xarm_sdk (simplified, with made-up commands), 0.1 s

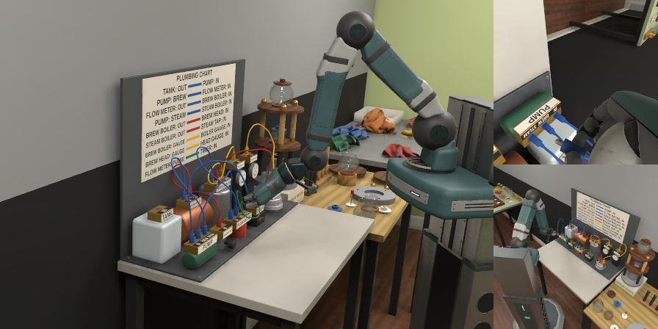R 522 -176 208, 42 -76 -50, 74 60 -29, 1, tips 18 35 105, 19 57 107, 7 46 62. Base. Camera 965 1376 777, -26 -93 -27, -97 25 6
arm.set_servo_cartesian([522.1, -176.1, 207.6, -149.6, 54.4, 154.7])
arm.set_gripper_position(13)
arm.move_thumb(17.7, 35.0, 105.3)
arm.move_index(18.7, 57.1, 107.3)
arm.move_middle(6.7, 45.7, 62.1)
base.move(0.0, 0.0, 0.0)

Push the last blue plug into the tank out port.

arm.set_servo_cartesian([555.3, -164.3, 222.4, -164.9, 62.2, 140.7])
arm.set_gripper_position(0)
arm.move_thumb(20.6, 52.6, 95.6)
arm.move_index(22.5, 39.2, 94.4)
arm.move_middle(6.7, 45.2, 62.4)
